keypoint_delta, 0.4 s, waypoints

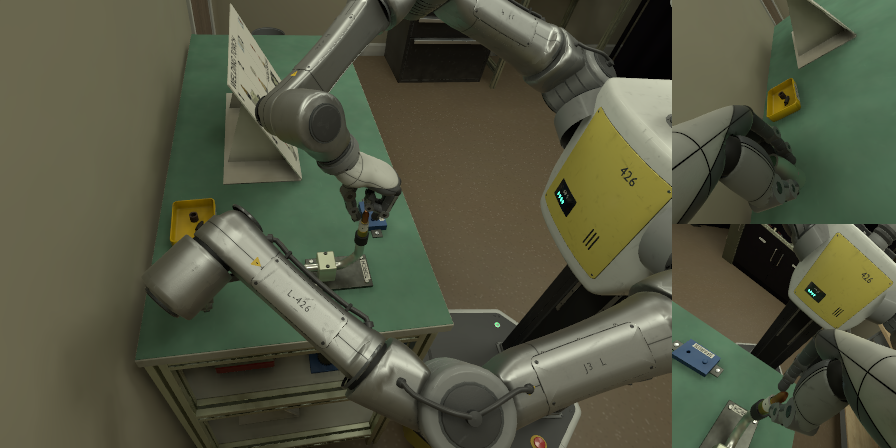R 93 511 495, 0 100 0, 99 0 14, 8, tips 16 33 134, 16 68 136, 7 48 69, -11 45 61. L -181 612 376, 0 100 0, 46 0 -89, 17, tips 16 -32 134, 26 -65 135, 7 -66 135, -11 -47 60. Base. Camera 688, 6 74 67, 100 -8 0

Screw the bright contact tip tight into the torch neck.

R498500499513501487489501514t500501500i500499499m500498508r500498508 L500500500493500513507500486t499483494i498509497m500507497r500501500 B500500500
